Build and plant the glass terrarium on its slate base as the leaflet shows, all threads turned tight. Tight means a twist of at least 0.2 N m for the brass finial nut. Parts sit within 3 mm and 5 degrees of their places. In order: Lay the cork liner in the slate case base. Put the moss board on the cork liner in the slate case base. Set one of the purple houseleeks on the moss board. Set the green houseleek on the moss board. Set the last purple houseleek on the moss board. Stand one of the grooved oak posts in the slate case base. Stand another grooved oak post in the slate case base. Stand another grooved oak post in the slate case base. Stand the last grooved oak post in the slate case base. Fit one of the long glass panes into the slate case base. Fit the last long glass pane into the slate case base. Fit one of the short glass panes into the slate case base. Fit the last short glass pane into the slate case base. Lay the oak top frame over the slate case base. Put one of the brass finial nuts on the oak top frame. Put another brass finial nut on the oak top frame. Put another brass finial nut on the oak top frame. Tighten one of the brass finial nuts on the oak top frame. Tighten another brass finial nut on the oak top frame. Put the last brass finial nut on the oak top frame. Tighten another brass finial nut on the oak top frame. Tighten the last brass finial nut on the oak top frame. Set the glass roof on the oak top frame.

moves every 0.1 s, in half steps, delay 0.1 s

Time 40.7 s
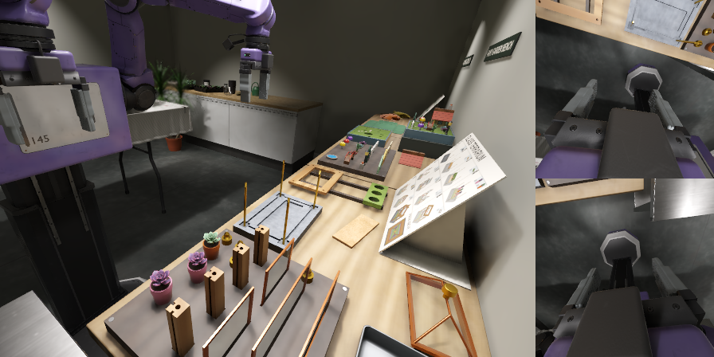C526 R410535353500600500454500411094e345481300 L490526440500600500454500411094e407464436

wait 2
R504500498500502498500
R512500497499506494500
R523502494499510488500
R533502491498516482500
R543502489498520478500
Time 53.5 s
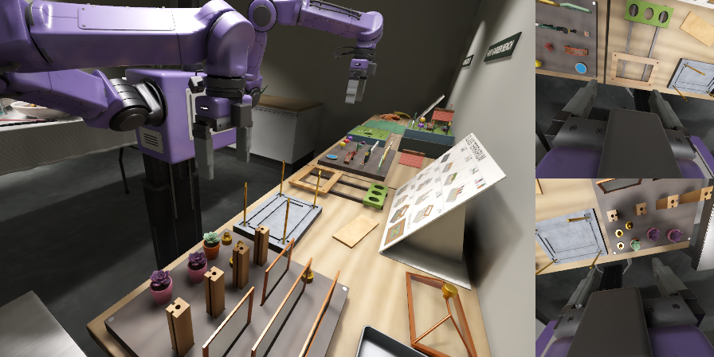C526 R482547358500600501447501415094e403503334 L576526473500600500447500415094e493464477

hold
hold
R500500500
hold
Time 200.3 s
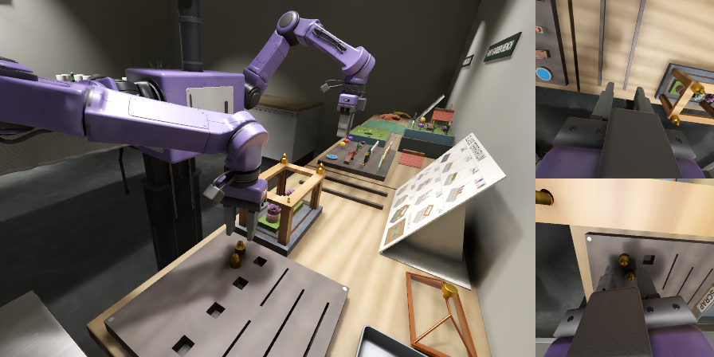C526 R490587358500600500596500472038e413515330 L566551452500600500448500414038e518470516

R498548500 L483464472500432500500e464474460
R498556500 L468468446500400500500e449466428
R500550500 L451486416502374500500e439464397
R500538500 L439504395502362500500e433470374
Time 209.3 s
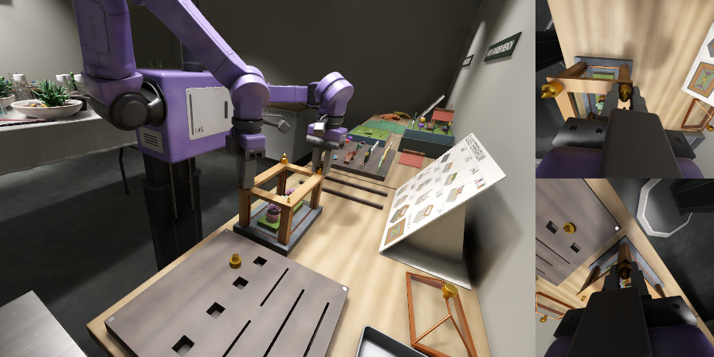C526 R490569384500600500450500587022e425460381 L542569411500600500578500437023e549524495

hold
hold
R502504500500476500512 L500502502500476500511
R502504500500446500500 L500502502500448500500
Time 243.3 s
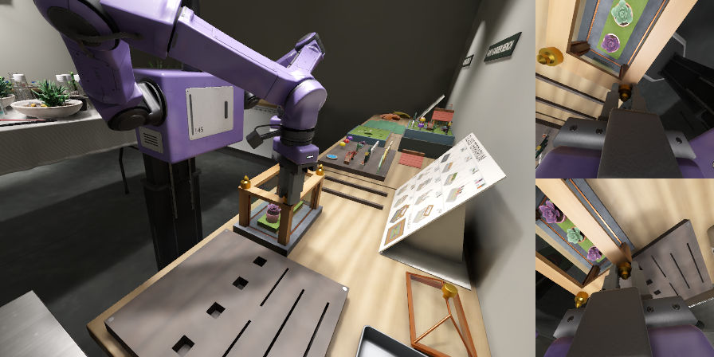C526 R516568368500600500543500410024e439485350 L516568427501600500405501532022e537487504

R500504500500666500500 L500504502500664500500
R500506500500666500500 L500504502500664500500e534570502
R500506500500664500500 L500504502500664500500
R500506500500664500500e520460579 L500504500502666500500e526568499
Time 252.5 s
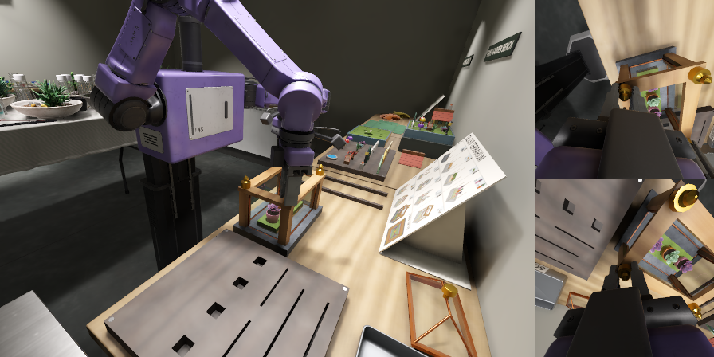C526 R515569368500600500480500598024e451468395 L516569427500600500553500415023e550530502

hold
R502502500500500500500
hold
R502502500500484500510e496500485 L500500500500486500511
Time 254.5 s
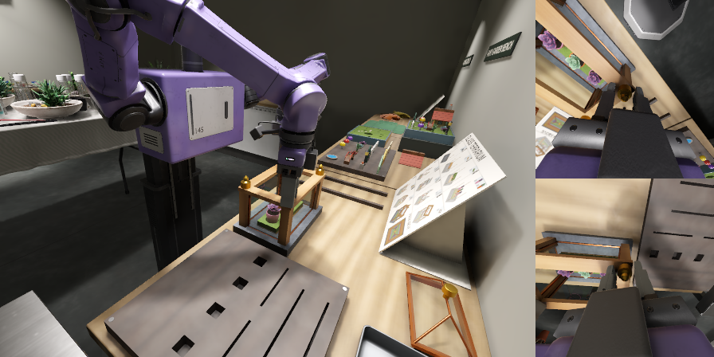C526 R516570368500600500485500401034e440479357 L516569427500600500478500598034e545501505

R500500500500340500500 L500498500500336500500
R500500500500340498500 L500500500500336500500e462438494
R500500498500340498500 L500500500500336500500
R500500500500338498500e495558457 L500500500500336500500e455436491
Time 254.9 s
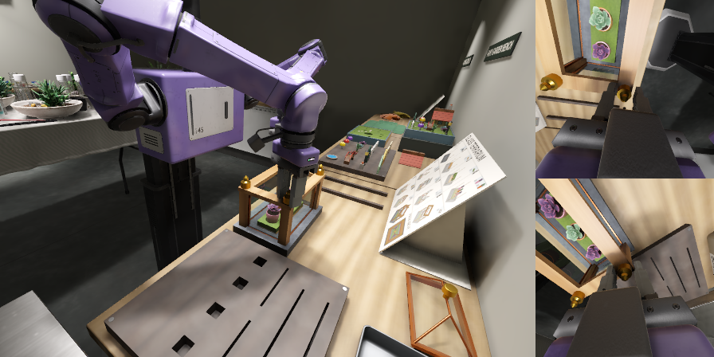C526 R516569368500600501567500425034e439488348 L516569427500600500410500544034e539491504

R500500500498338500500 L500498500500338500500
R500500500498338500500e500556466 L500498500500338500500e445436486
R500500500500338500500 L500498500500338500500
R500500500500338500500 L500500502500336500500e432438481
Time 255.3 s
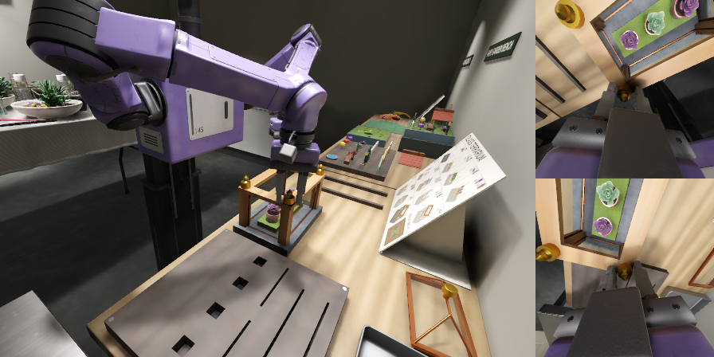C526 R516569368500600500600500504034e438496342 L516569427500600500409500458034e531480502

R500500500500338500500 L500500500500336500500
R500500500500338498500e500552480 L500500500498336500500e420444475
R500500500500338498500 L502498500498336500500
R500500500500338500500e502552482 L502498500500338500500e413452469
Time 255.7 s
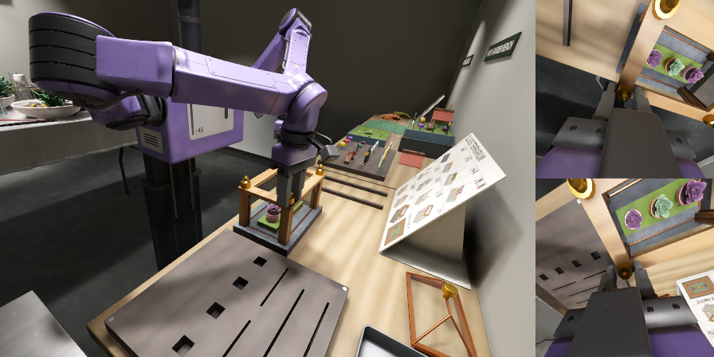C526 R516569368500600500560500580034e438504338 L516569427500600500476500403034e520470498

R498500500500340500500 L502498500500338500500
R498500500500340500500 L500500500500338500500e408466460
R500500500500338500500 L500500500500336498500
R500500500500350500500e503544492 L500500500500350500500e415480463
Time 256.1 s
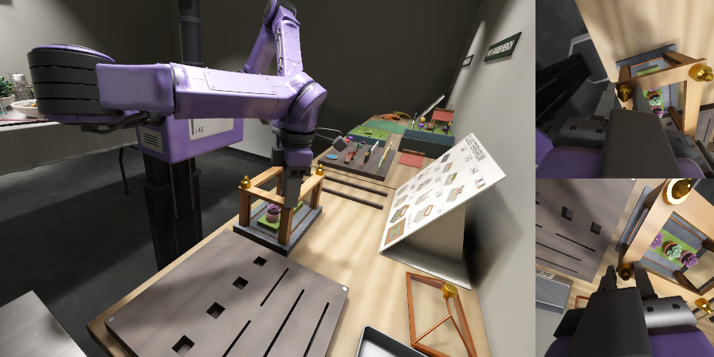C526 R516569368500600500477500597034e439512336 L516569427500600500561500420034e505463493

R500500500500374500500 L500500500500374500500
R500500500500424500466 L500500500500424500466
R500500500500486500500 L502500500500486500500
R502500500500550500500 L500500502500550500500e533504516
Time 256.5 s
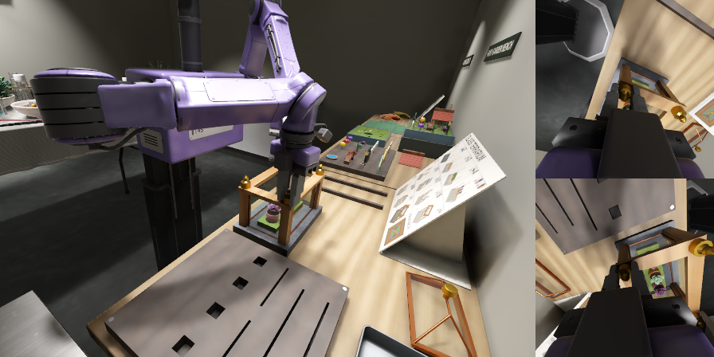C526 R516570368500600500423500564023e439518335 L516569427500600500596500473023e493460487

R502500500500604500500e496472504 L500500502500604500500
R502500500500638500500 L500500502500640500500
R502500500500658500500e495458508 L500500500500658500500e594526542
R502500500500664500500 L500500500500664500500
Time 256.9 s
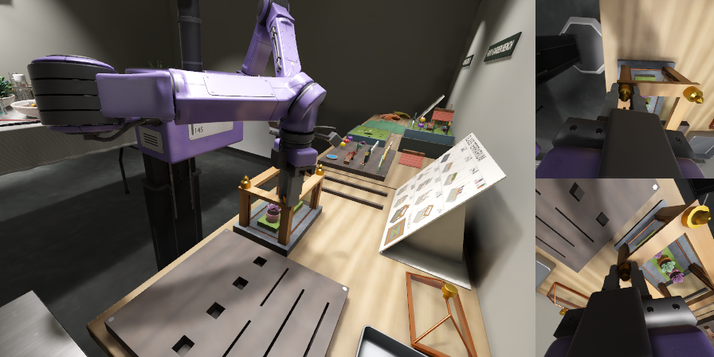C526 R515570368500600500465500594023e439514335 L516569427501600500570500428023e500461490

R502500500500666500500e497456512 L500500500500664502500e600544543
R502500498500666500500 L500500500500666502500
R502500498500666500500 L500500500502666502500e597558537
R502500498500666500500 L500500500502666502500
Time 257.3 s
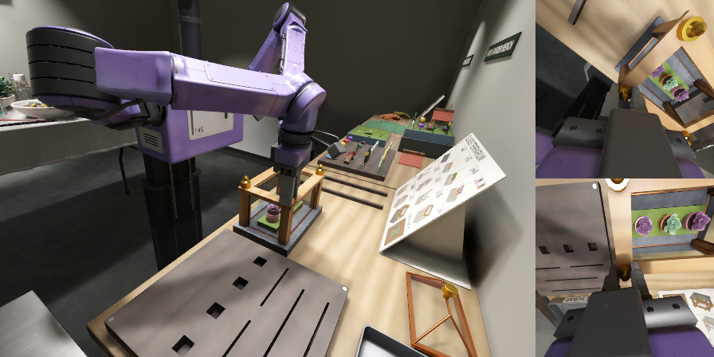C526 R516570369500600500551500586023e438507337 L516569427501600500488500401023e514467496

R502500498500666500500e500450520 L500500500500664500500e585566529
R500500498500666500500 L500500500500664500500
R500500498500664500500 L500500500500664500500e572570522
R500500500500664500500 L500500500500664500500
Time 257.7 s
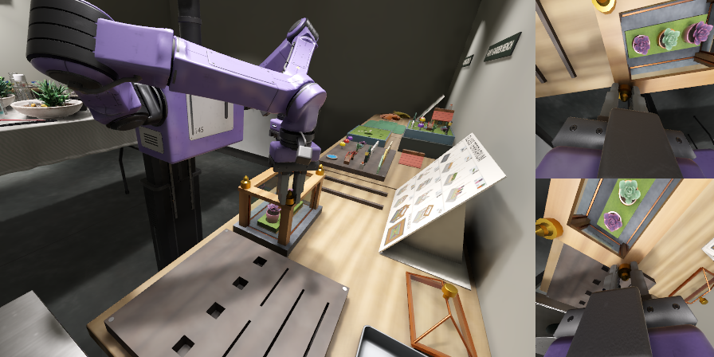C526 R516570368500600500599500513022e438499340 L516569427500600500415500447023e527476501

R500500500500664500500e502448534 L500500500500664500500e559572516
R500500500500664500500 L500500500500664500500
R500500500500664500500 L500500500500662500500e545570509
R500500500500664500500 L500500500500662500500
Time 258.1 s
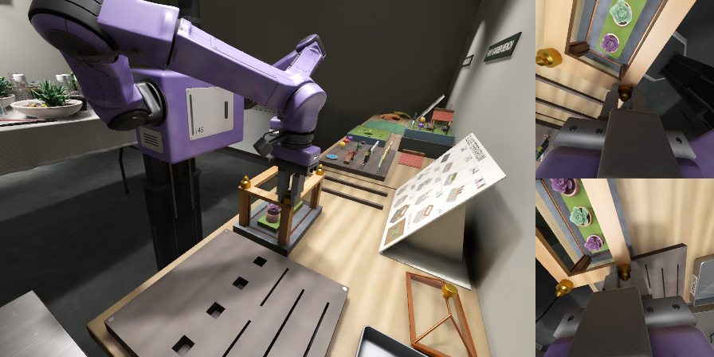C526 R516570368501600500573500431022e438491345 L516569427501600500406501534023e537487504

R500500500500664500500e509446551 L500500500502662500500e538568504
R500500500500664500500 L500500500502664500500
R500500500502664500500 L500500500502664500500e530566499
R498500500502664500500 L500500500500664500500
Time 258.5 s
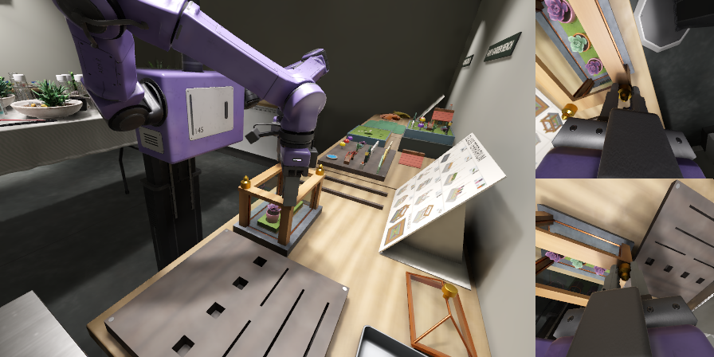C526 R516570368501600500492500400022e440482353 L516569427501600500467500594023e543498505

R498500500500664500500e516454572 L500500500500664500500e524566499
R500500500500662500500 L500500500500664500500
R500500500500662500500 L500500500500664500500e519566496
R500500500500662500500 L500500500500662500500
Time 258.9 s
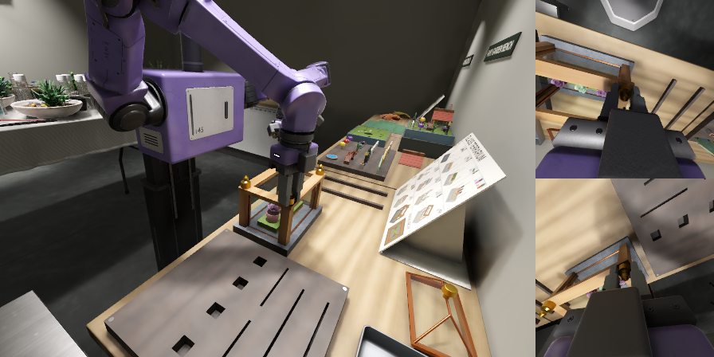C526 R516570368500600500417500444022e442474365 L516569427500600500553500585023e547507505

R500500500500664500500 L500500500500662500500e513562493
R500500500500664500500 L500500500500664500500
R498500500500664500500e523486581 L500500500500664500500e509564493
R500500500500664500500 L500500500500664500500
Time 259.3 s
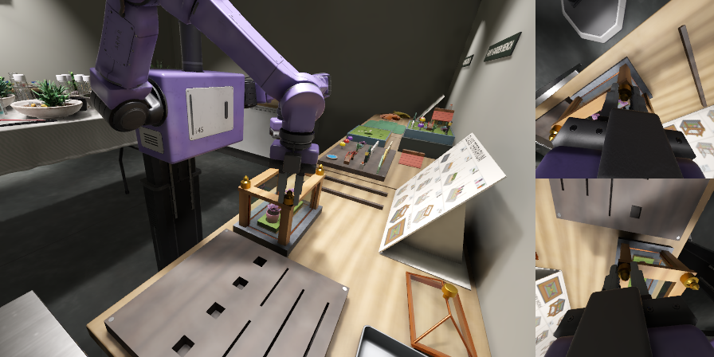C526 R516570368500600500404500529022e446469378 L516569427500600500599500513023e549517504

R500500500500662500500 L500500500500664500500e505564490
R500500500500650502500 L500500500500650500500
R500500500500626502500 L500500500500626500500
R500500500500590502500 L500500500500590500500e499540490
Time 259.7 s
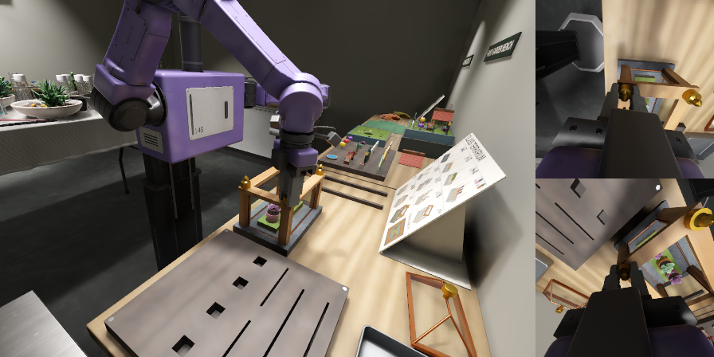C526 R516570368500600500460500592022e449468390 L516569427500600500574500433023e550527503

L500500500500552500500
R500500498500522502500
hold
hold
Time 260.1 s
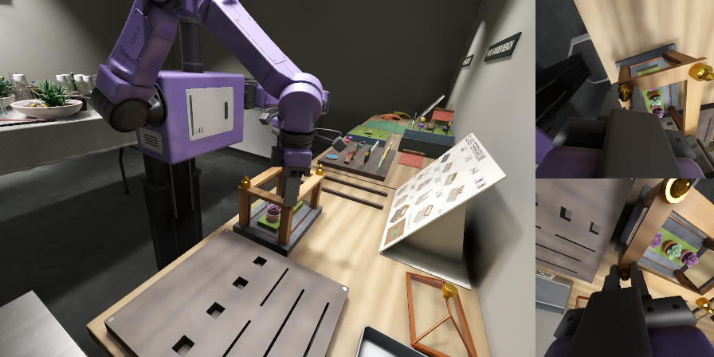C526 R516570368500600500489500599022e451469396 L516569427500600500550500414023e550532501

hold
R500500500500476500512 L500500500500476500511
R500500500500448500500 L500500500500448500500
R498500500500406500500e487494450 L500500500500408500500
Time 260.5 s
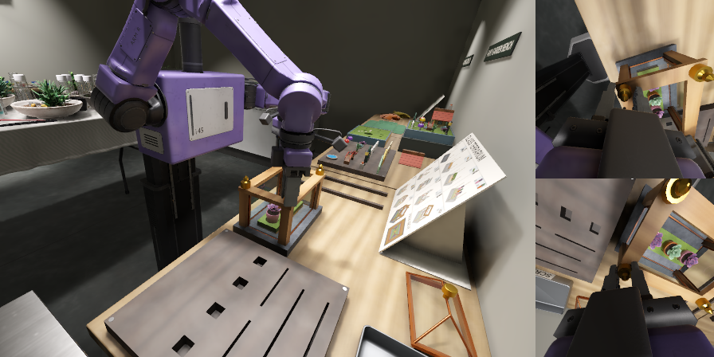C526 R516570368500600500485500599034e451469396 L516569427500600500554500416034e550532501

R498502500500376502500 L500500500500378500500
R498500498500356500500 L500500500500356500500e497442510
R500500498500346500500 L500500500500346500500
R500498498500344500500e475510417 L500500500500342500500e493446507
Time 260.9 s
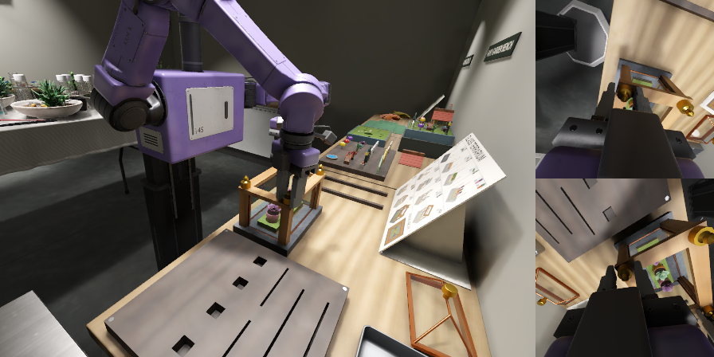C526 R516570368500600500428500570034e449468388 L516569427500600500594500466034e550524503

R500500500500342500500 L500498500500342500500
R500498500500342500500 L500498500500342500500e490446503
R500500500500342500500 L500498500500342500500
R500500500500344498500e477532417 L500500500500342500500e485444504
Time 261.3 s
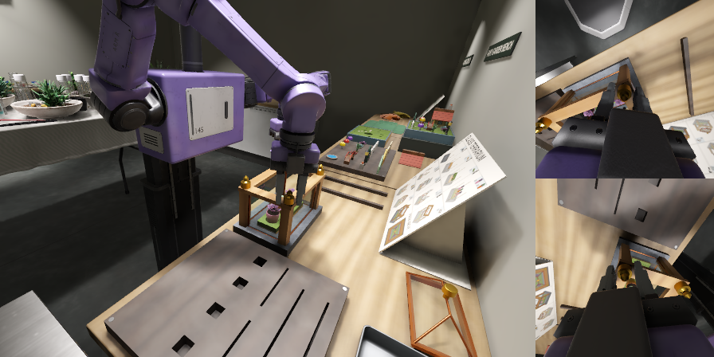C526 R516570368500600500400500490034e445470375 L516569427500600500587500549034e549515504

R500500500500344498500 L500500500500342500500
R500500500500344500500 L500500500500344500500e482444502
R500500498500342500500 L500498500500344500500
R500500498500342500500e485550430 L500498500500342500500e478442500
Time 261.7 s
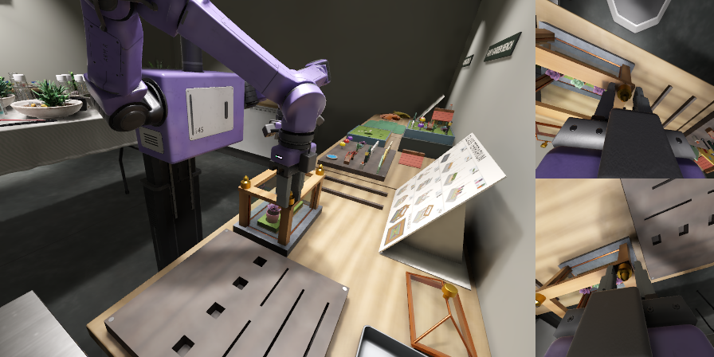C526 R516570368500600500442500418034e442475363 L516569427500600500520500598034e546506505

R500500500500342500500 L500498500500342500500
R500500500500344500500e489556438 L500500500500342500500e472442497
R500500500500344500500 L500500500500342500500
R500500500500344500500 L500500500500342500500e464440494
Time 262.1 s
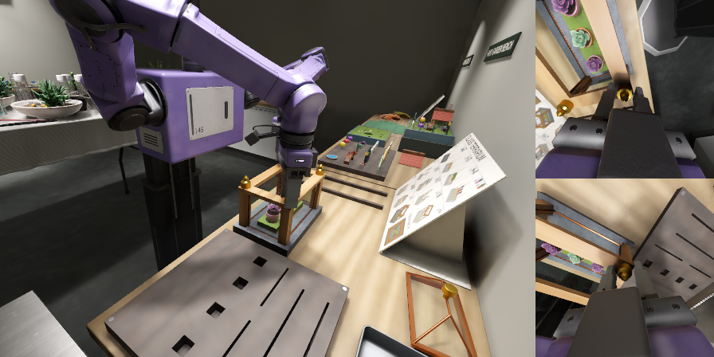C526 R516570368500600500524500403034e440483352 L516569427500600500438500579034e542496504

R502498500500342498500 L500500500500342500500
R500498500500342498500e495556457 L500500500500342500500e457438491
R500500500500342498500 L500500500500342500500
R498500500500342500500 L500498500500342500500e447438486
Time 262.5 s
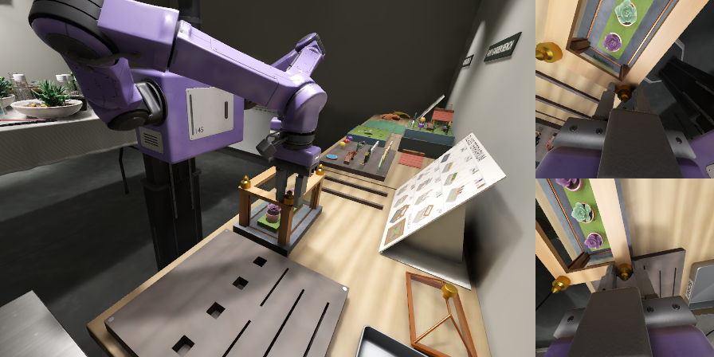C526 R516570368500600501589500455034e438492345 L516570427500600500400500504034e536486503

R500500500500344500500 L500498502500344500500
R500500500498344500500e501552474 L500498500500344500500e438440481
R500500500500344498500 L500500502500344500500
R500500500500342498500 L500500500500342500500e426444474
